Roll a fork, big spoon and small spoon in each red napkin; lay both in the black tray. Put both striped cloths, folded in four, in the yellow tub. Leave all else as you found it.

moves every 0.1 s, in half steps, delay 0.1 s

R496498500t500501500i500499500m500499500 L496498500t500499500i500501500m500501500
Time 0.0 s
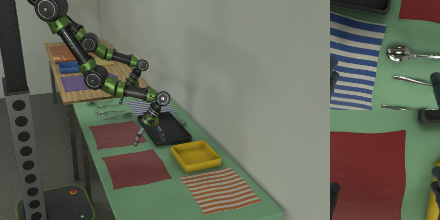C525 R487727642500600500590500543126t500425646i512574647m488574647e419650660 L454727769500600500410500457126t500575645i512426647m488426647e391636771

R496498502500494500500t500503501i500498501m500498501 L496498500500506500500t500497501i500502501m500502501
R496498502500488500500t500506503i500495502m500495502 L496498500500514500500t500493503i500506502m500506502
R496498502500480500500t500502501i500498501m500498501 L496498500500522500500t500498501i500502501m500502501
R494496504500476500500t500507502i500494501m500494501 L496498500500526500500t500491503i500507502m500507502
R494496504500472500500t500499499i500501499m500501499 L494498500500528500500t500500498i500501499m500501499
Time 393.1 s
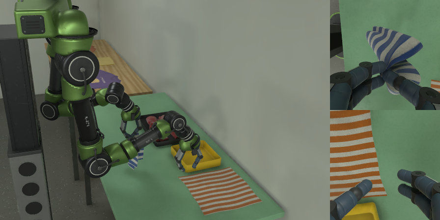C525 R531716569500600500404500472036t500473646i512526647m488526647e441681525 L466704612500600500594500534000t500505643i512493645m488493645e374679632

R498546498e500548500 Le527554491
R498540498e500542500 L498500498e525548492
R498534498e500536500 Le521540492
R498526500e502528500
R498518500e502520500 L498502500
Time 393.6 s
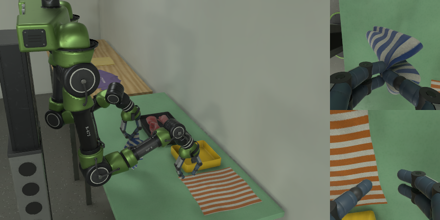C525 R531725569500600500404500472036t500473646i512526647m488526647e441691525 L466704612500600500594500534000t500505643i512493645m488493645e379690630

hold
hold
hold
hold
hold
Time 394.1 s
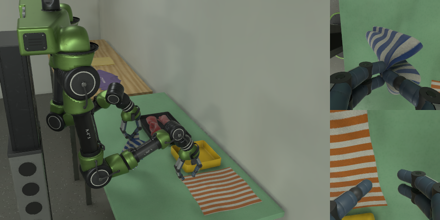C525 R531726569500600500404500472036t500473646i512526647m488526647e441693525 L466704612500600500594500534000t500505643i512493645m488493645e380693630

hold
L500506498
L502512498
L504518496
L506522497500498502500
L506522497498498502500
L508522499
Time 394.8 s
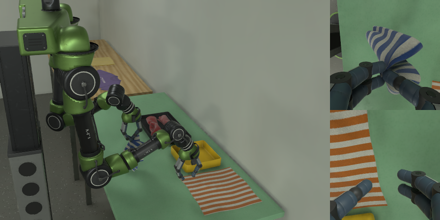C525 R531726569500600500404500472036t500473646i512526647m488526647e441693525 L467707611499600500594501535000t500505643i512493645m488493645e380693630

L508522499
L510524499498500502500
L510526499
L512526501
L512526503498500502500
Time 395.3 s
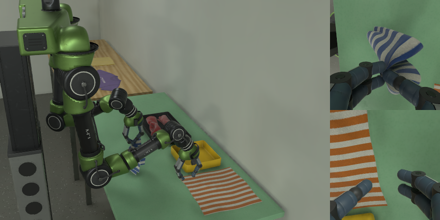C525 R531726569500600500404500472036t500473646i512526647m488526647e441693525 L469711611498600499594503535000t500505643i512493645m488493645e380693629

L515524505
L517526506498500504500
L521526506498500504500
L525526508499500506500
L527526509
